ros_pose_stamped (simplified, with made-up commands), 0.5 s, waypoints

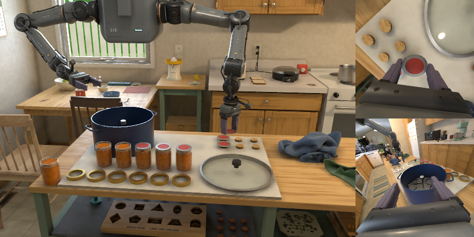R 237 -154 273, 41 89 -21, 91 -42 0, 84. L 353 541 114, 0 0 -100, 75 -66 0, 64. Base. Camera 1730 491 665, -93 -13 -34, -14 99 0
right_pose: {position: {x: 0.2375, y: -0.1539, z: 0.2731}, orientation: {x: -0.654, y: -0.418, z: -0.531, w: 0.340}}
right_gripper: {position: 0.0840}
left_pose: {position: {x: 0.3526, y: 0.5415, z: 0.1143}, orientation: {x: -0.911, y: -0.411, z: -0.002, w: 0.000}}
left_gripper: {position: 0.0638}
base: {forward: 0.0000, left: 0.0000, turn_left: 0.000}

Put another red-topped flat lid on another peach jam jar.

right_pose: {position: {x: 0.2375, y: -0.1541, z: 0.2732}, orientation: {x: -0.654, y: -0.418, z: -0.531, w: 0.340}}
left_pose: {position: {x: 0.4176, y: 0.4140, z: 0.1482}, orientation: {x: -0.911, y: -0.411, z: 0.000, w: 0.000}}
left_gripper: {position: 0.0538}
base: {forward: 0.0000, left: 0.0001, turn_left: 0.000}
